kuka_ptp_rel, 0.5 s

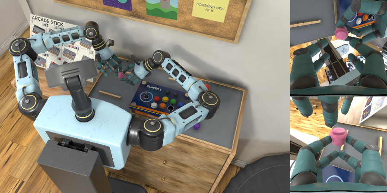R joints 78 46 -79 102 126 -63 36, 427 -13 185, -23 75 -62, 97 22 -8, 23, tips 19 -19 130, 19 20 131, -19 6 126, -19 -7 127. L joints 103 40 -89 104 -56 79 -37, 407 37 241, -20 -42 -88, -13 -88 45, 44, tips 18 30 131, 19 -30 131, -19 -30 131, -19 30 131. Torso joints 803. Base. Camera -392 -354 1227, 57 17 -81, 26 -96 -1

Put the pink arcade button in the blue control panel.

R: PTP_REL {A1 -0.01, A2 0.00, A3 0.01, A4 -0.06, A5 0.03, A6 -0.04, A7 -0.05}
R: GRIP(9.0)
L: PTP_REL {A1 -0.03, A2 -0.06, A3 0.02, A4 -0.08, A5 -0.01, A6 0.03, A7 0.00}
L: GRIP(43.9)
